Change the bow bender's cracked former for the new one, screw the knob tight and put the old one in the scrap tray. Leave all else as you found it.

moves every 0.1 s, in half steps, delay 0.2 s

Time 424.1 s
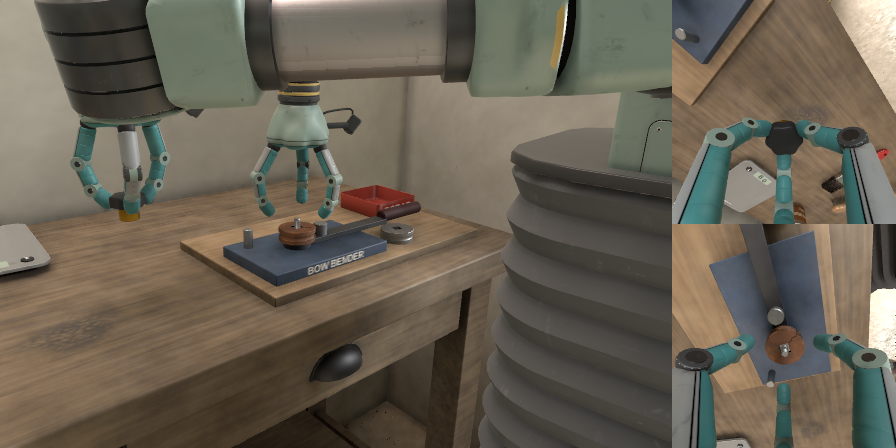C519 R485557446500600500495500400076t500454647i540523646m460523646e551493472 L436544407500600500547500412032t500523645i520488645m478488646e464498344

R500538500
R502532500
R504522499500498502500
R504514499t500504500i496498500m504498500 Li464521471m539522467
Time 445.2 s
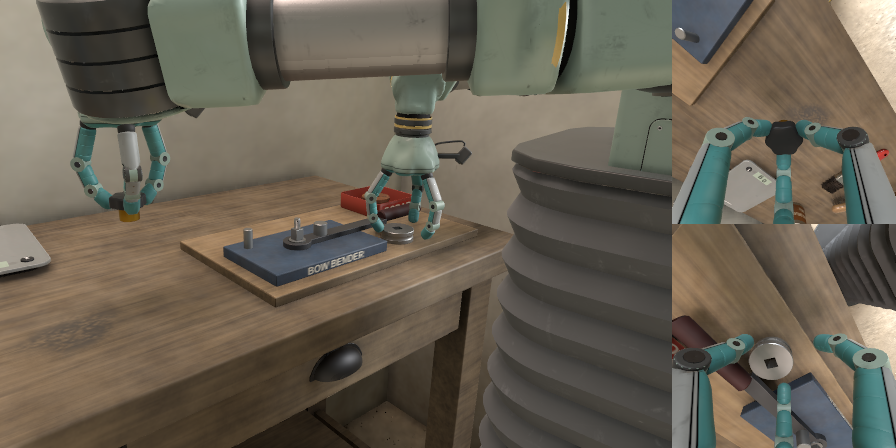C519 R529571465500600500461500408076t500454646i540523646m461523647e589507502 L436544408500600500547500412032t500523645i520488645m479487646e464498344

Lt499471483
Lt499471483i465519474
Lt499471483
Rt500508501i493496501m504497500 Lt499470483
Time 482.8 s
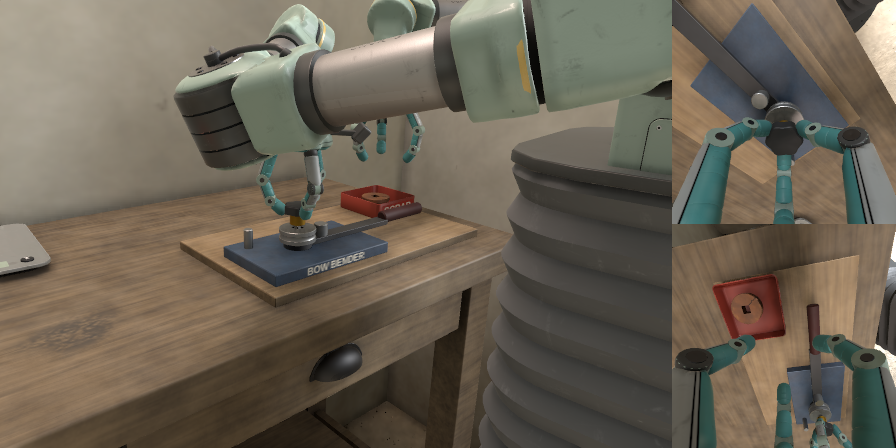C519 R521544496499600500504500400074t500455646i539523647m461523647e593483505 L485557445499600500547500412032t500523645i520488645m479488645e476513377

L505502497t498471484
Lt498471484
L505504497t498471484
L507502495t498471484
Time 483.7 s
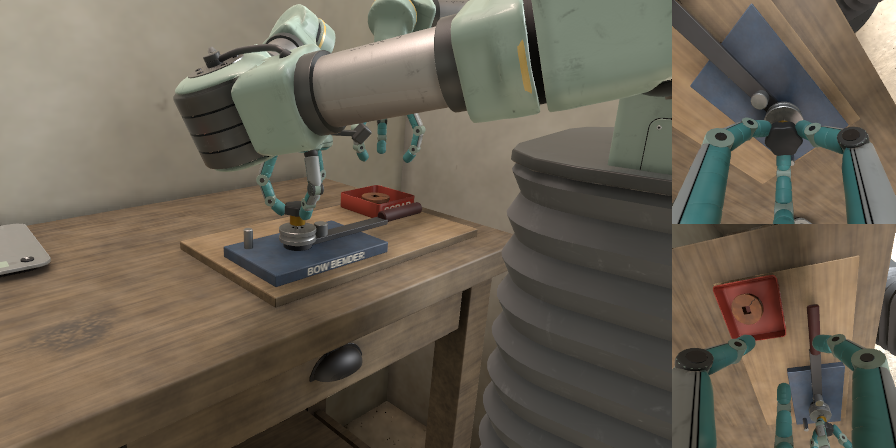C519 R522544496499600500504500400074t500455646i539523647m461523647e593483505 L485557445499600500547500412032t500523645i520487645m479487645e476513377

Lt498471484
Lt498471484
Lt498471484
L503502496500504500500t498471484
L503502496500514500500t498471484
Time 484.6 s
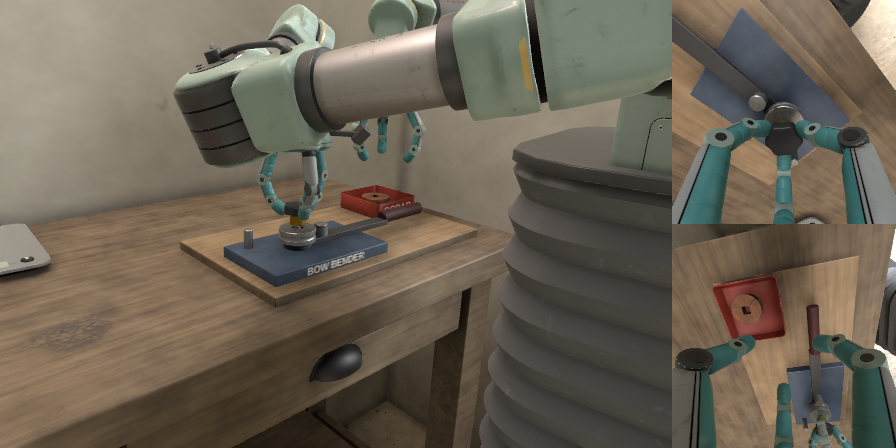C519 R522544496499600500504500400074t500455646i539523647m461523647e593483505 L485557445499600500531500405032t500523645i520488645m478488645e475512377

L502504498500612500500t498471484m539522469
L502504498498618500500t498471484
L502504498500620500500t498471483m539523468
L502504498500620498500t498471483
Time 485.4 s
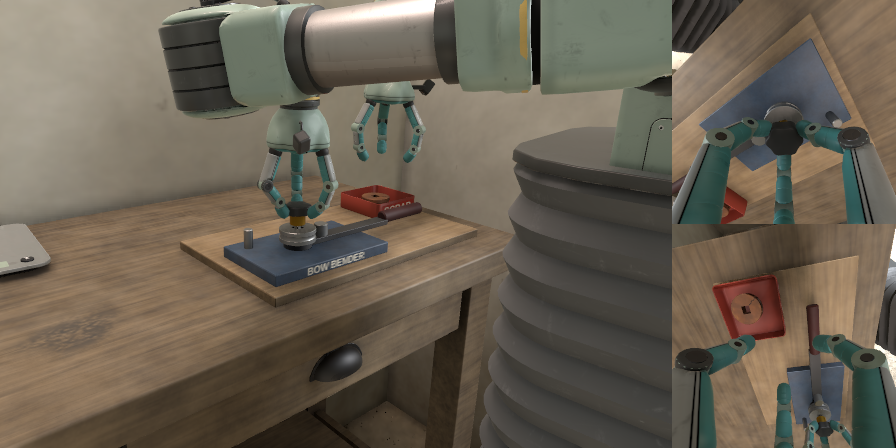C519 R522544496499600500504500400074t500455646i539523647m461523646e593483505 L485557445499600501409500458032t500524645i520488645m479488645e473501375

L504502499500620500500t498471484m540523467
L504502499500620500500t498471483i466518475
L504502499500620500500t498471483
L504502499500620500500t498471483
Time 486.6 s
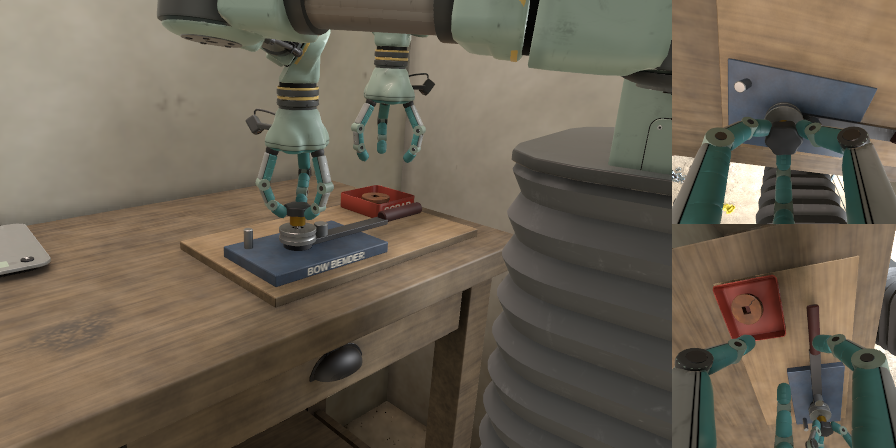C519 R522544496499600500504500400074t500455646i539523647m461523647e593483505 L485557445500600500534500594032t500523645i521488645m479487645e473485377

L505502497500620498500t498471484m539524468
L505502497500620498500t498471484
L503502496500620500500t498471484
L503502496500620500500t498471484
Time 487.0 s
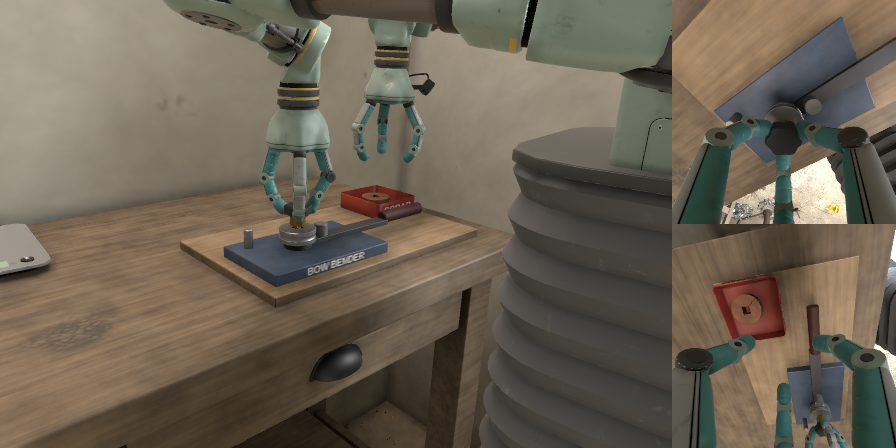C519 R522544496499600500504500400074t500455646i539523647m461523647e593483505 L485557445500600500590500543032t500523645i520488645m479487645e473482377

L503502496500612500500t498471484m539523469
L503502496498594500500t498471484
L503502496500568500500t498471484
L503502496500536500500t498471484
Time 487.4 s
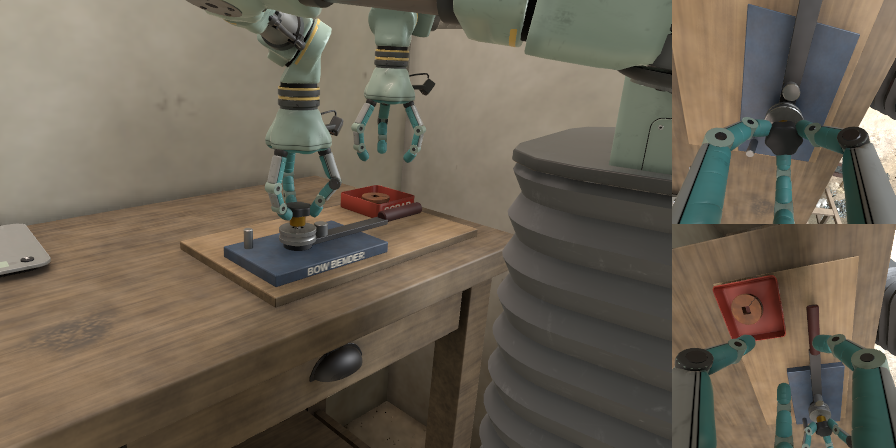C519 R522544496499600500504500400074t500455646i539523647m461523647e593483505 L485557445500600500596500473032t500523645i520488645m479487645e474479378

L503502496500514500500t498471484
Lt498471484
Lt498471484
L500498498t498471484
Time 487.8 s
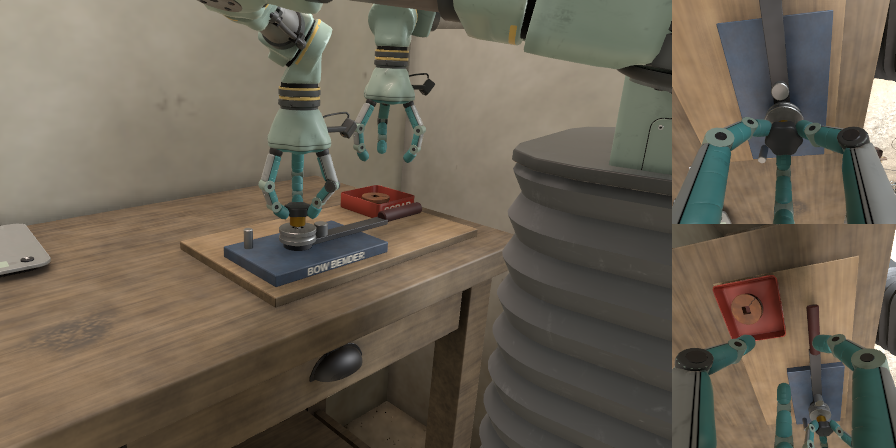C519 R522544496499600500504500400074t500455646i539523647m461523647e593483505 L485557445499600500591500458032t500523645i520488645m479487645e474478378

Lt498471484
Lt498471484m539524468
Lt498471484
Lt499474486i468517478m537522472
L503500496500498500500t499487495i484508493m519511491
L501502496500496500500t500501500i500500501m500500501
L501502496500490500500t500502500i501499500m499499500
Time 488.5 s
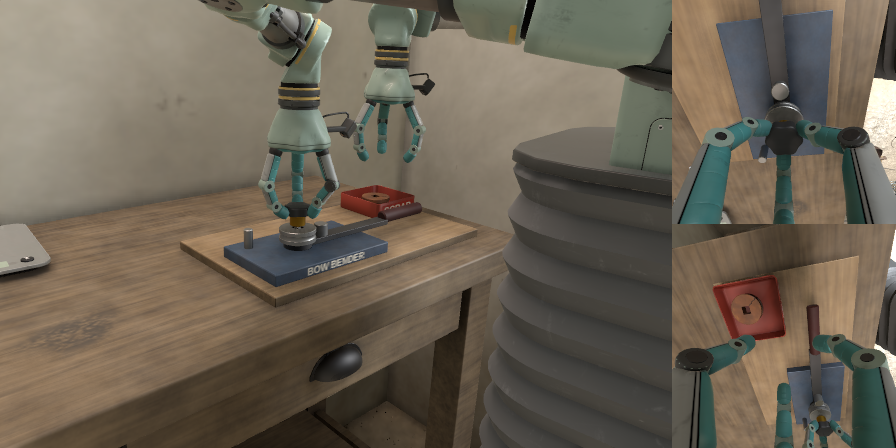C519 R522544496499600500504500400074t500455646i539523647m461523647e593483505 L485557445500600500591500459032t500524645i520488645m479487645e474478378

L501502496500482500500t500503500i502499500m498499500
L501502496500460500500t500503500i502498500m497499500
L500502498500434498500t500503500i502498500m497499500
L500498498500410500500
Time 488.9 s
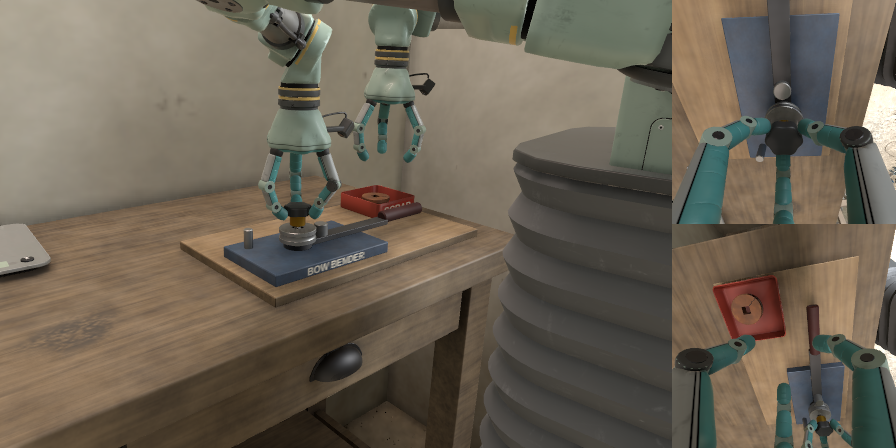C519 R522544496499600500504500400074t500455646i539523647m461523646e593483505 L485557445500600499596500471039t500527645i524487646m477485646e474479378

L501496496500396500500i503498500m498499500
L503496496500388500500t500502501m498499500
L503498496500384500500t500503501i503498500m498499500
L503498496500384500500
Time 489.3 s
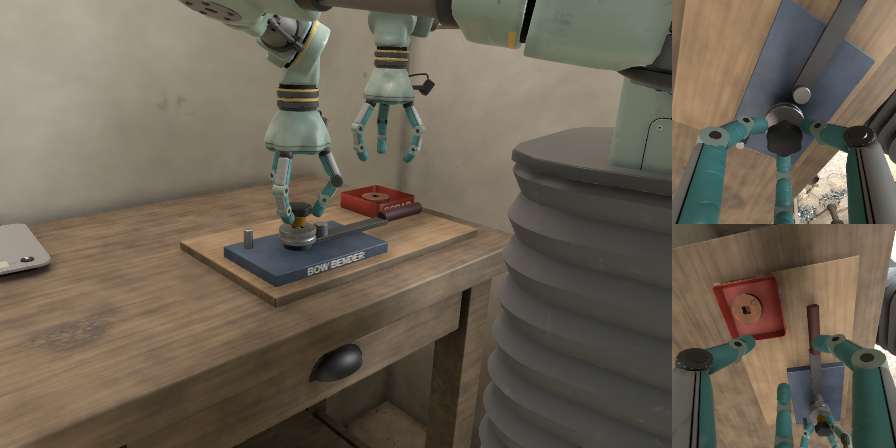C519 R522544496499600500504500400074t500455646i539523647m461523647e593483505 L485558445500600500594500534044t500529645i526485646m474484646e474481378

L500498498500384500500i501499501m498500501
L500498498500384500500
L500498498500384500500
L503498496500386502500
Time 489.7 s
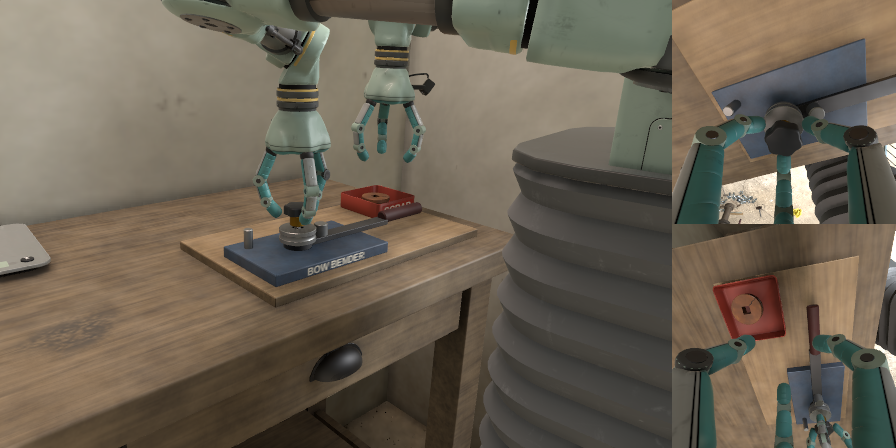C519 R522544496499600500504500400074t500455646i539523647m461523647e593483505 L485558445501600500544500590049t500532646i528483647m472484647e473484377

L503496496500386502500
L502498498500384500500e500528502
L502498498500384500500
L500498498500384500500
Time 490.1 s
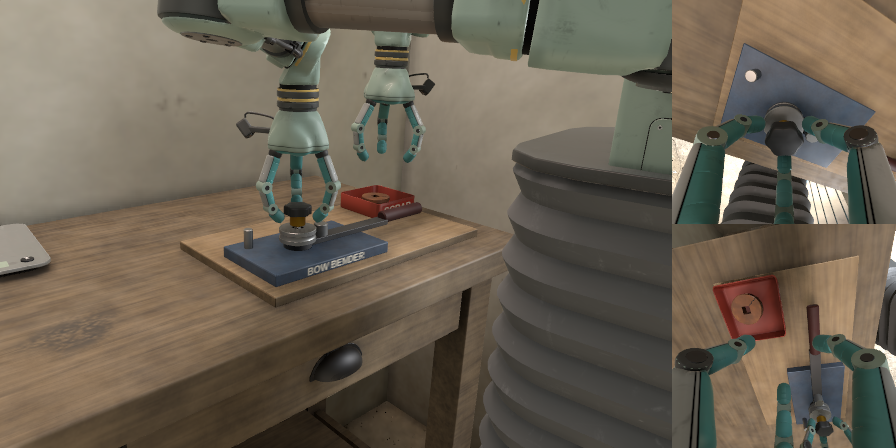C519 R522544496499600500504500400074t500455646i539523647m461523646e593483505 L485558445500600500470500595049t500532646i528483647m471484647e472487376

L500496498500384500500
L501498496500384500500
L503498496500384500500
L503496496500386500500
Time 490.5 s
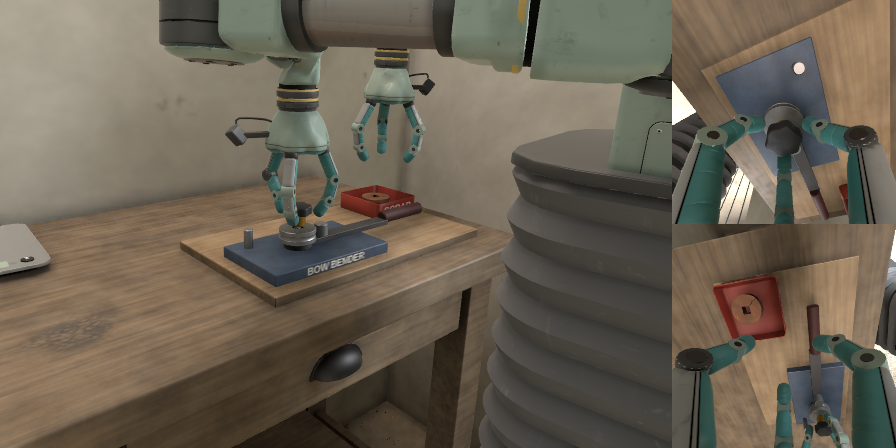C519 R522544496499600500504500400074t500455646i539523647m461523647e593483505 L485558445500600501412500548049t500532646i528483647m471484647e472492375

L502496498500386500500
L502496498500384500500e505532507
L502496498500384500500
L500496498500384500500
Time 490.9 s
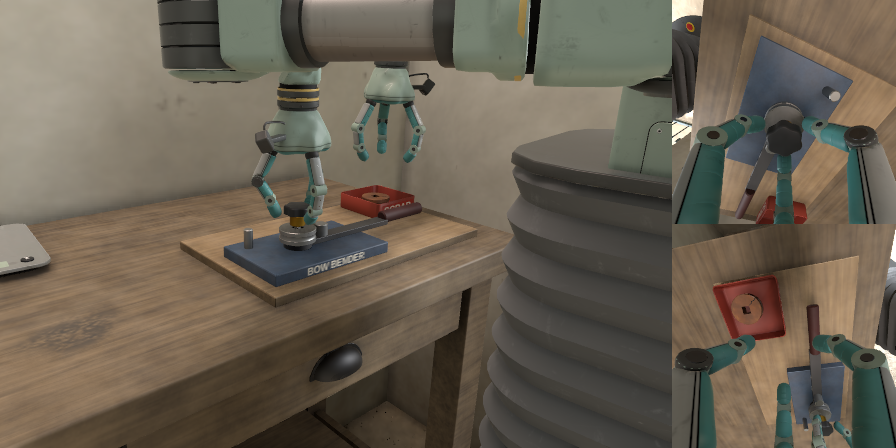C519 R522544496499600500504500400074t500455646i539523647m461523647e593483505 L485557445500600501403500474049t500532646i528483647m471484647e472496375

L501498496498386500500
L500498498498398500500
L502496498500414500500
L502496498500444502500
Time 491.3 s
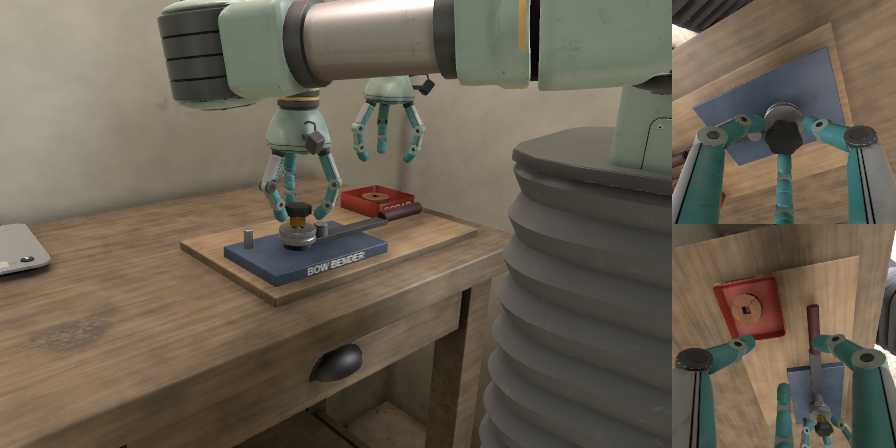C519 R522544496499600500504500400074t500455646i539523647m461523647e593483505 L485557445500600500446500416049t500532646i528483647m471484647e473501376

L503496496500474500500
L503498496500494500500
hold
L500498498
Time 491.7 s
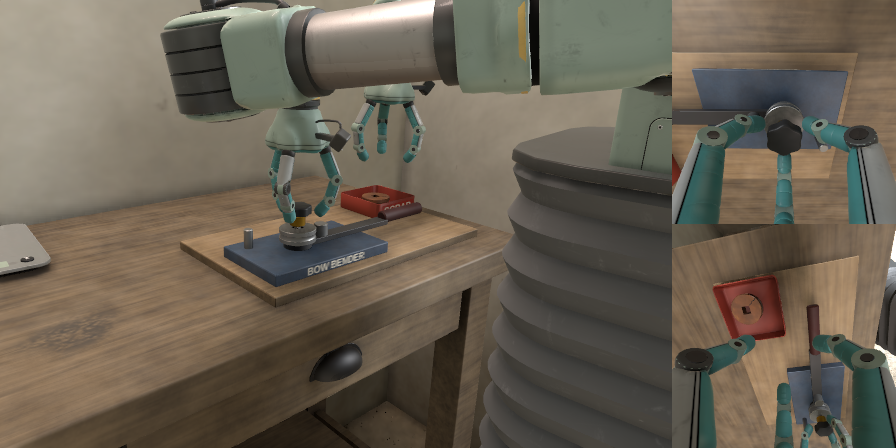C519 R522544496499600500504500400074t500455646i539523647m461523647e593483505 L485557445500600500469500405049t500532646i528483647m471484647e473503376

Lt500495501i494504500m506503500
L500498498500504500500t500489501i489507500m511506500
L502496498500508500500t500489500m512506499
L502496498500516500500t500494498i492505497m509505497
L502498498500528500500t500483491i478513487m522512487
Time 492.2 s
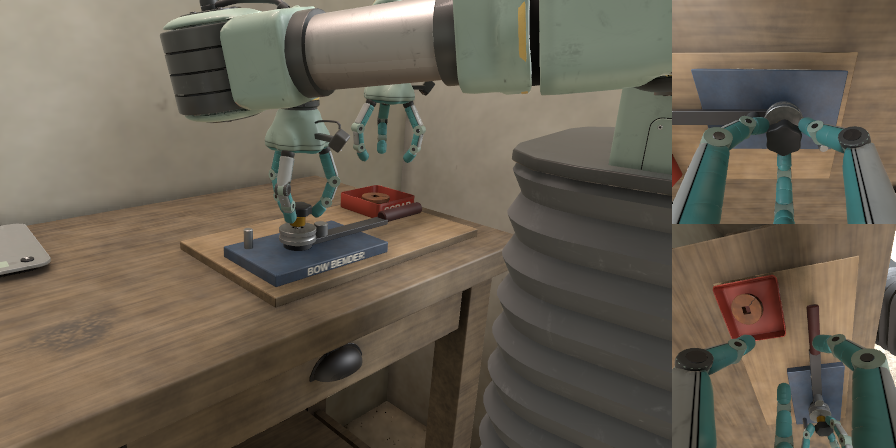C519 R522544496499600500504500400074t500455646i539523647m461523647e593483505 L485557445500600500467500406036t500526648i522487648m477487648e473503376

L500498498500554500500t500472483i465521473m535519474
L501496496502578500500t500467479i461523467m540522467
L501496496502602500500t500467480
L500496498502616500500i462524468
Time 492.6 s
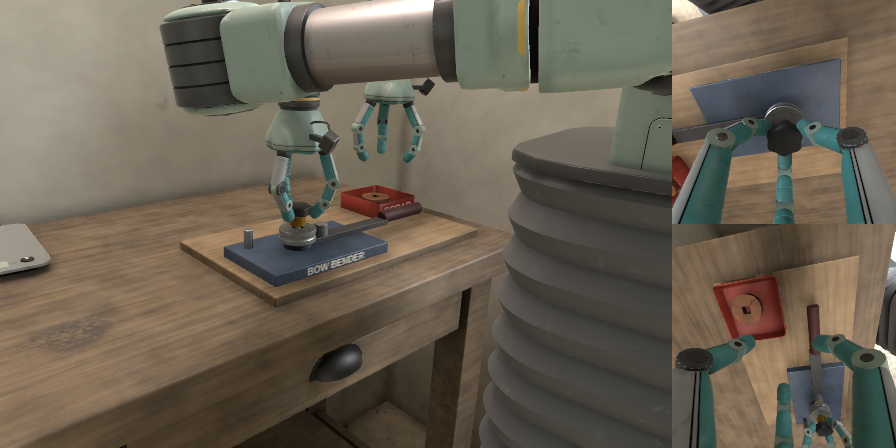C519 R522544496499600500504500400074t500455646i539523647m461523647e593483505 L485557445500600500439500421032t500524646i520487646m478488646e473500376

L502494498500622500500m540522468
L502494498500624500500
L502494498500624500500
L502496498500626500500
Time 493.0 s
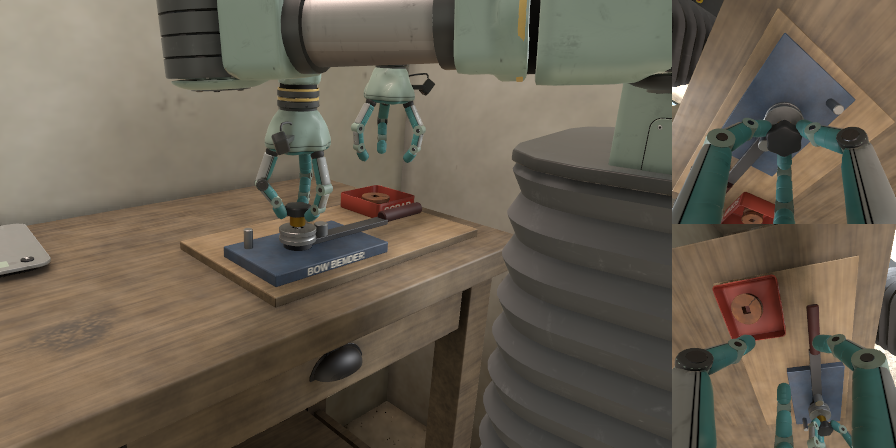C519 R522544496499600500504500400074t500455646i539523647m461523647e593483505 L485557445500600500401500487032t500524646i520487646m479488646e472495375

L502496498502626500500
L502494498502624500500
L502494498500624500500
L502494498500624500500
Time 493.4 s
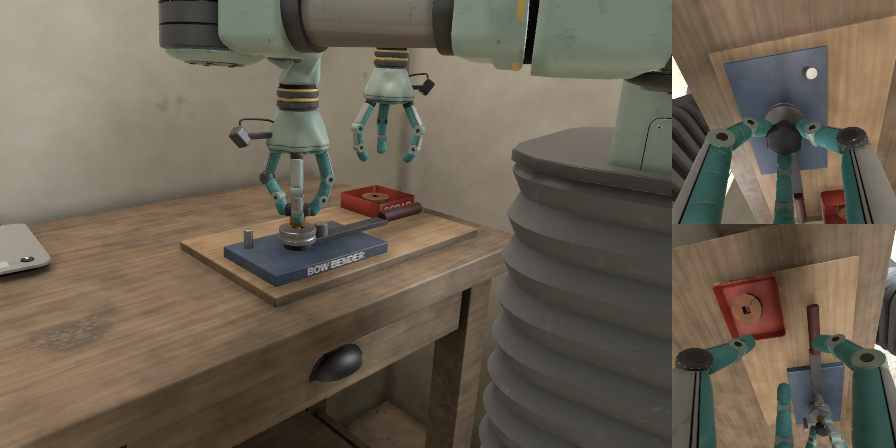C519 R522544496499600500504500400074t500455646i539523647m461523647e593483505 L485558445500600501423500564032t500524646i520487646m479488646e472490376

L502494498500626500500e503488505
L502494498502626500500
L502496498502624500500
L503494496500624500500
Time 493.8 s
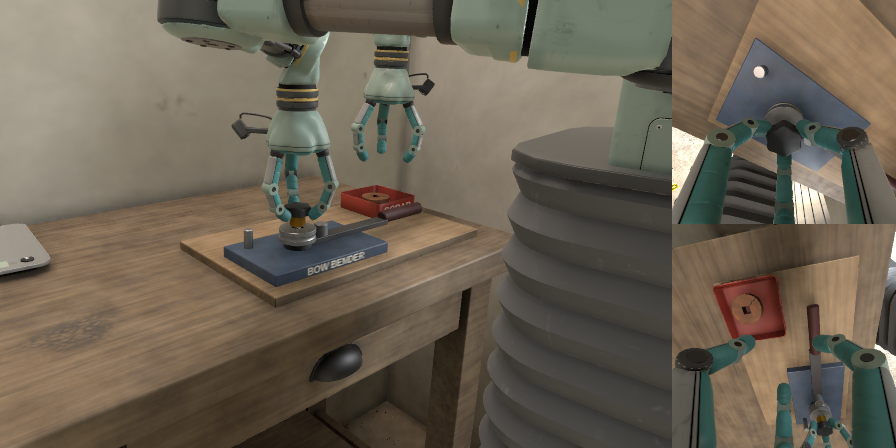C519 R522544496499600500504500400074t500455646i539523647m461523647e593483505 L485558445500600500495500600032t500524646i520487646m479488646e472487376

L503494496500624500500
L502494498500624500500
L503496496500626500500
L503494496500626500500
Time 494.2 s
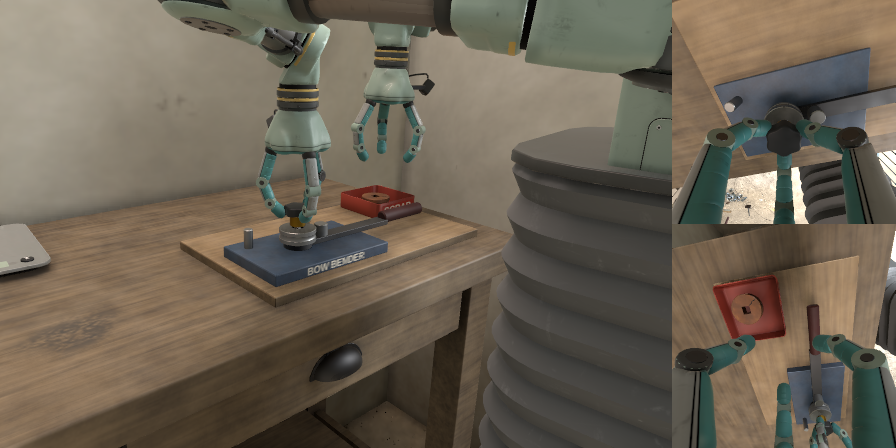C519 R522544496499600500504500400074t500455646i539523647m461523647e593483505 L485558445500600500569500572032t500524646i520487646m479488646e473483377

L503494496500624498500i463525468
L501496496500624498500
L501494496500624500500
L503494496500626500500
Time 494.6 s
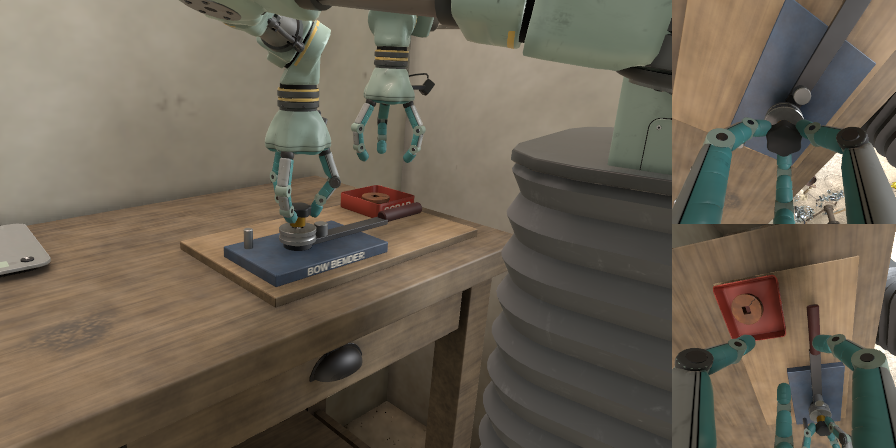C519 R522544496499600500504500400074t500455646i539523647m461523646e593483505 L485558445500600499600500498032t500524646i520487646m479488646e474479378

L502496498500624500500
L500496498500618500500
L501494496500600500500
L501494496500576500500
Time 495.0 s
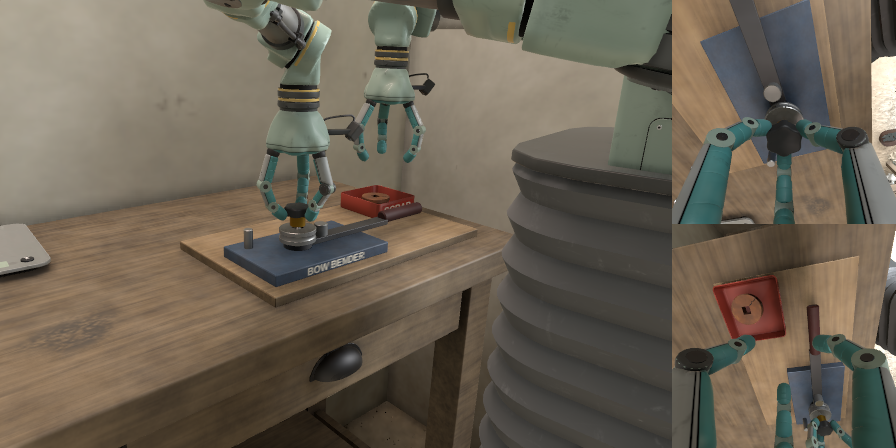C519 R522544496499600500504500400074t500455646i539523647m461523647e593483505 L485558445500600500568500426032t500524646i520488646m479488646e475477379

L500496498500542500500
hold
hold
hold
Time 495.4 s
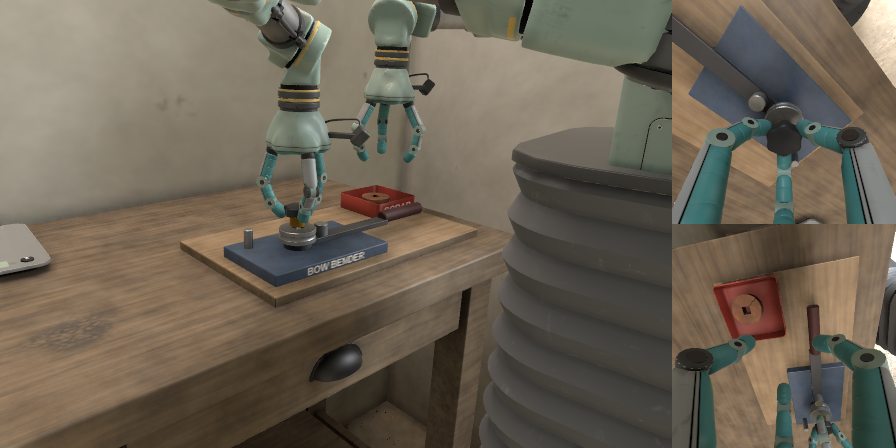C519 R522544496499600500504500400074t500455646i539523647m461523647e593483505 L485558445500600500539500408032t500524646i520488646m479488646e475476379

L501494496500498500500t500471484i465523472m537520472
L501494496500494500500t500486494i482512490m519510490
L501494496500486500500t500501500i500500501m500500501
L501496496500476500500t500502500i501499500m498500500
L503496496500452500500t500502500i501498500m497499500
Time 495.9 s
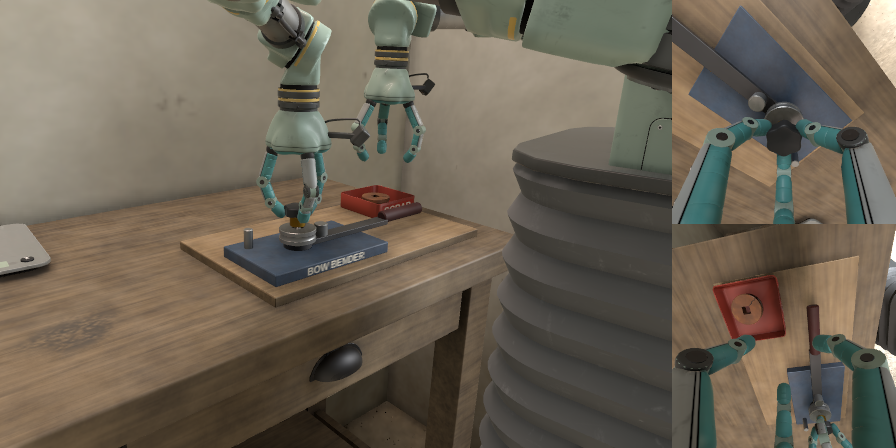C519 R522544496499600500504500400074t500455646i539523647m461523647e593483505 L485558445500600500541500409033t500525646i521488646m479488646e475476379

L503498496500428500500t500503499i502498499m497499499
L501498496500404500500t500506500i505496499m494497499
L501498496500388500500m495497500
L500498498500380500500t500503501i504498500
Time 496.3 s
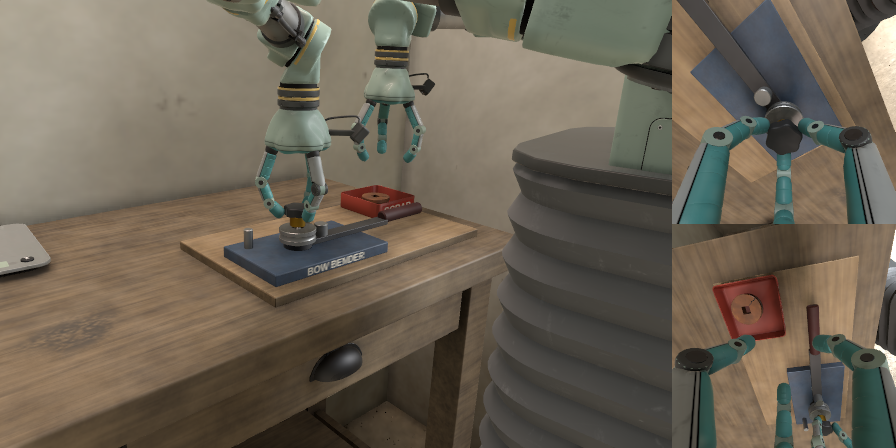C519 R522544496499600500504500400074t500455646i539523647m461523647e593483505 L485557445500600500570500429040t500528646i524486647m476486646e475477378

L502498498500378500500
L503498496500378500500e497524504
L503498496500378500500
L501498496500378500500
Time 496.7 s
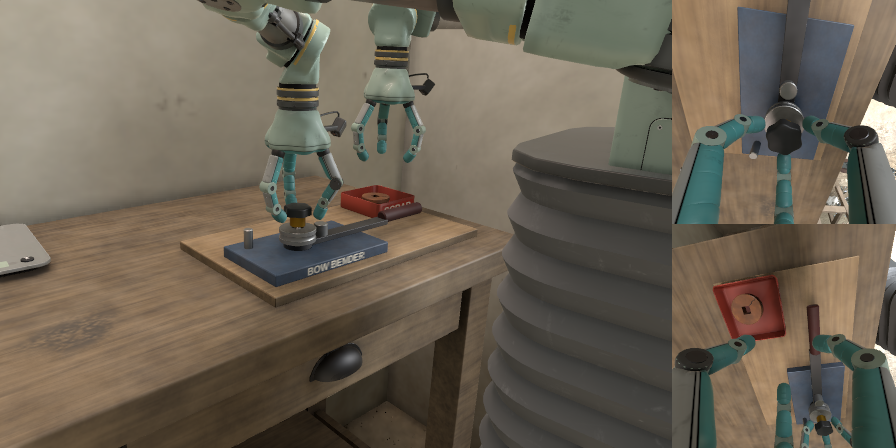C519 R522544496499600500504500400074t500455646i539523647m461523647e593483505 L485557445500600500600500499049t500532647i528484646m472484646e474479378

L500498498500376500500
L500498498500376500500
L502496498500378500500
L503496496500378500500
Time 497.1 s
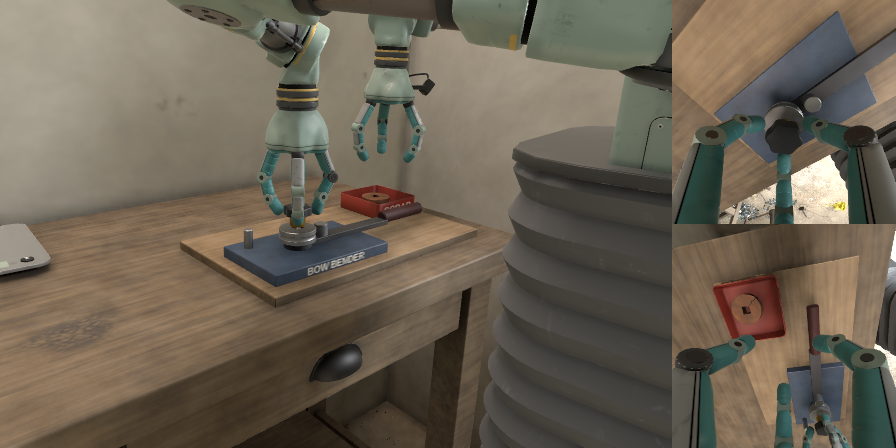C519 R522544496499600500504500400074t500455646i539523647m461523647e593483505 L485557445501600500569500572049t500532647i528484646m472483646e473483377

L503498496500378500500
L501498496500378502500
L500498498500378500500
L502498498500378500500e500530502
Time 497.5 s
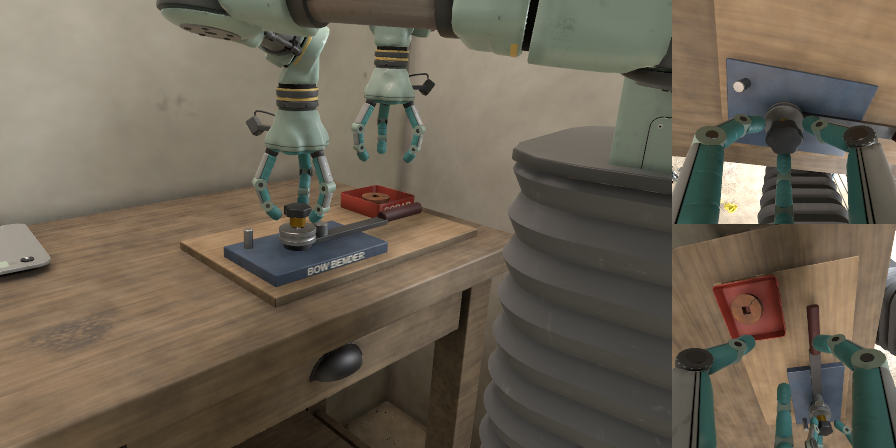C519 R522544496499600500504500400074t500455646i539523647m461523646e593483505 L485557445501600500496500600049t500532647i528484646m472483646e472486376

L500498498500378500500
L503498496500378500500
L500496498500378500500
L503496496500378500500
